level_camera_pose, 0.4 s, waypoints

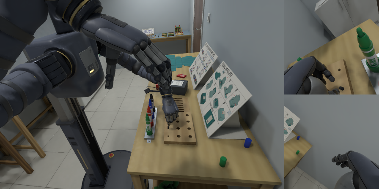R -31 138 279, 0 100 0, 99 0 -12, 96, tips 15 -12 123, 21 106 124, 4 106 125, -13 107 122, -28 104 102. L 66 583 640, 0 100 0, -11 0 99, 7, tips 15 -31 124, 15 -63 125, 6 -43 74, -10 -40 66, -21 -39 60. Base. Camera 657, -7 52 85, 99 13 0
R492534320500600500599500488096t500500500i500500500m500500500r500500500l500500500 L517646410500600500489500599007t500500500i500500500m500500500r500500500l500500500 B500500500

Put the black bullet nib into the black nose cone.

L517653410500600500489500599007r500500499
